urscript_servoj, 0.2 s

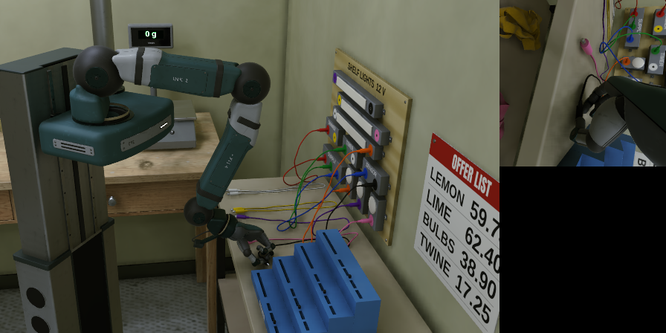R joints -31 89 117 -84 -62, 411 188 6, 72 -18 -67, 24 97 0, 3, tips 17 33 107, 18 59 108, 6 44 74. Torso joints 901. Base. Camera 879 -1002 854, -37 83 -41, 91 41 2
servoj([-0.5479, 1.5546, 2.0470, -1.4627, -1.0761])
rq_move(247)
set_thumb([0.017, 0.033, 0.107])
set_index([0.018, 0.059, 0.108])
set_middle([0.006, 0.044, 0.074])
set_torso([0.901])
set_base([0.000, 0.000, 0.0000])

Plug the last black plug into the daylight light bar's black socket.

rq_move(251)
set_thumb([0.017, 0.033, 0.106])
set_index([0.018, 0.058, 0.107])
set_middle([0.006, 0.043, 0.074])
set_base([0.000, 0.000, -0.0001])
